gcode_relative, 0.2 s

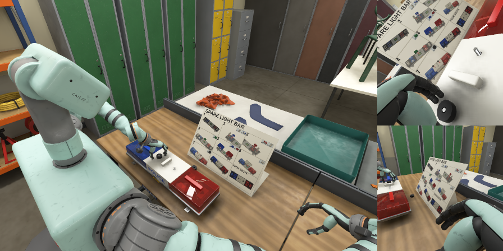R 440 -453 215, -46 54 -71, 76 64 0, 49, tips 12 8 105, 18 70 106, 3 70 105. L 377 203 108, 0 0 -100, -93 36 0, 53, tips 13 -6 104, 18 -72 106, 3 -72 105. Base. Camera -39 -415 806, 59 57 -57, 69 -72 -1

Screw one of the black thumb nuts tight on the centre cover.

T1 G91 G1 X0.0 Y0.4 Z0.2 A0.0 B0.0 C0.0 S49.1
T2 G91 G1 X0.1 Y0.5 Z-0.3 A0.0 B0.0 C0.0 S53.4
